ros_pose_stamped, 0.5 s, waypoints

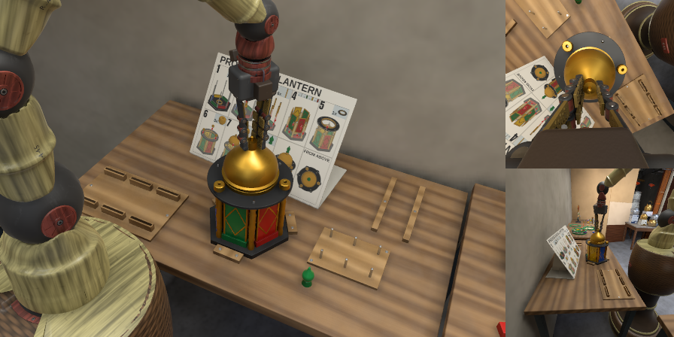R 490 -73 273, 1 0 -100, -91 42 -1, 22. Base. Camera -234 -559 929, 64 42 -65, 58 -81 4
pose: {position: {x: 0.4896, y: -0.0734, z: 0.2734}, orientation: {x: -0.538, y: 0.843, z: -0.005, w: 0.004}}
gripper: {position: 0.0222}
base: {forward: 0.0000, left: 0.0000, turn_left: 0.000}

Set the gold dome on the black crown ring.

pose: {position: {x: 0.4894, y: -0.0734, z: 0.2679}, orientation: {x: -0.538, y: 0.843, z: -0.005, w: 0.004}}
gripper: {position: 0.0148}
base: {forward: 0.0000, left: 0.0001, turn_left: 0.000}
